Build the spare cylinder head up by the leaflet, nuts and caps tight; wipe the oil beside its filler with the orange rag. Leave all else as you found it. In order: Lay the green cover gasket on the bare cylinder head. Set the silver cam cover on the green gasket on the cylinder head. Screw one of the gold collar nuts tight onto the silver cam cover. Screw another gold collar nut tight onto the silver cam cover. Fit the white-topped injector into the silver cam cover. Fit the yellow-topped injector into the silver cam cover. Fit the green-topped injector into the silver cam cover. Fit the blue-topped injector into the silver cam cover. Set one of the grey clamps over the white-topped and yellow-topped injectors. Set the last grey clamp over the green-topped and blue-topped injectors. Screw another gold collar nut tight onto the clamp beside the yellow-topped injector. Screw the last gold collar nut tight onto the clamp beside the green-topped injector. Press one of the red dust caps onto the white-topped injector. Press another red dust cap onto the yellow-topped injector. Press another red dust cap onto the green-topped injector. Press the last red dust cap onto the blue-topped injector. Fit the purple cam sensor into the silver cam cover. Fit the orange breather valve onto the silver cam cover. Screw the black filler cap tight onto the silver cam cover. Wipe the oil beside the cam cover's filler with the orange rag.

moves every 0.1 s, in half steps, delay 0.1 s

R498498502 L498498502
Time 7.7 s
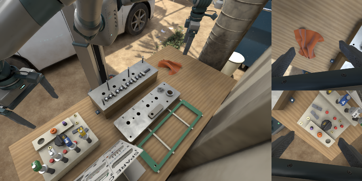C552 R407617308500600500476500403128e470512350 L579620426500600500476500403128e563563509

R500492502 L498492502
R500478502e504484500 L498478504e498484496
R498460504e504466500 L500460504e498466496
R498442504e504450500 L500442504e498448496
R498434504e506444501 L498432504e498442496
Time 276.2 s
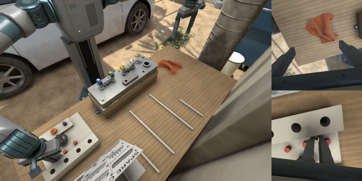C552 R407672274501600500408500461012e337578317 L576614453500600500417500445128e558560535

R528412550500430500500e498466498
R544422574500398500500e504470496
R552430587500378500500e511478495
R556432593500370500500e515476494
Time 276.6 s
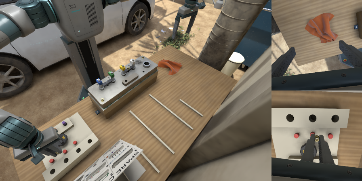C552 R412658282501600499430500429012e336573317 L576614453500600500417500445128e558560535

R555432595500366500500
R555434597500366500500
R557434597500364502500
R557434597500364502500
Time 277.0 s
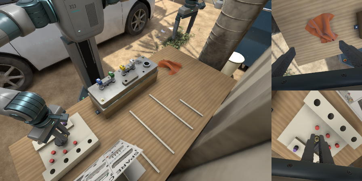C552 R421647297501600499497499400012e339570316 L576614453500600500417500445128e558560535

R557434595502364502500e550474486
R557434595502366500500e554472486
R555432595502366500500e558470487
R555434597500364500500e564470487
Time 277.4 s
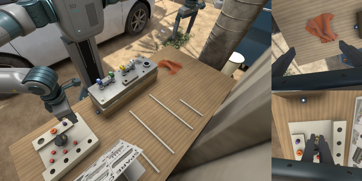C552 R431637312500600499567499426012e347565314 L576614453500600500417500445128e558560535

R555434595500364500500e570470488
R555434595500364500500e576466491
R557434595502366500500
R557434595502366500500
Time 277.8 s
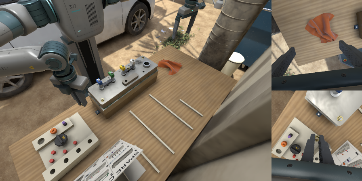C552 R440626328500600499600499493012e358560312 L576614453500600500417500445128e558561535

R557432597502364500500
R555434597500364500500
R555434595500364500500e598464503
R556436593500366500500e602464508
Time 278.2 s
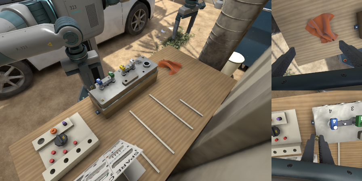C552 R450615343500600499577500564012e373555312 L576614453500600500417500445128e558561535

R552444591502370500500e601470512
R543472578502390500500e585490510
R533504560502416500500
R518548534500450500500
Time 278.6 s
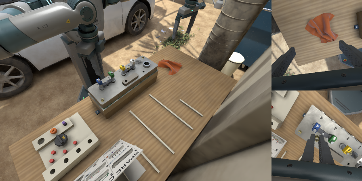C552 R458608358500600499518501598012e387551314 L576614453500600500417500445128e558560535

R508574517500474498500
R499566506
R498540502
R498514502500500500500
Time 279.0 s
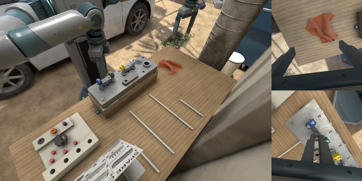C552 R460618361501600500501500600012e390558313 L576614453500600500417500445128e558560535

R498502502
hold
hold
hold
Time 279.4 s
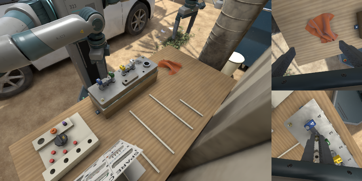C552 R460619361500600500501500600012e390558313 L576614453500600500417500445128e558560535

hold
R496498498
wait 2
R496498500
hold
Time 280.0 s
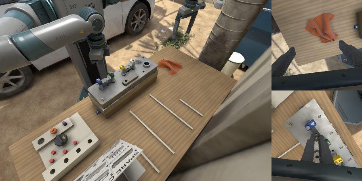C552 R460619361500600500502500600012e390558313 L576614453500600500417500445128e558560535

hold
R498516500
R498532500
R500542500
R500540500500500498500
R498532500
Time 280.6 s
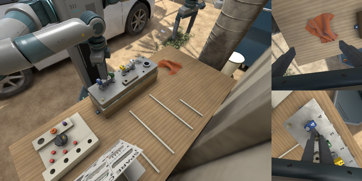C552 R460624360500600500502500600012e390562313 L576614453500600500417500445128e558560535

R496526500
R496522500
R498518500e502510500
R498512500e500500500
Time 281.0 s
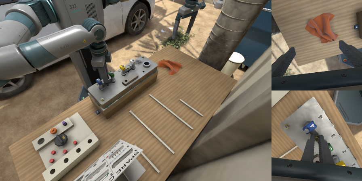C552 R460628360501600500502500600012e389565313 L576614453500600500417500445128e558560535

hold
hold
hold
hold
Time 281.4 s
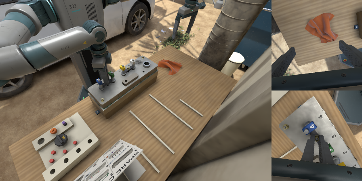C552 R460629360501600500502500600012e389564313 L576614453500600500417500445128e558560535

R498502500500544500500
R498502502500588500500
R498502502500624500500
R498502502500636500500
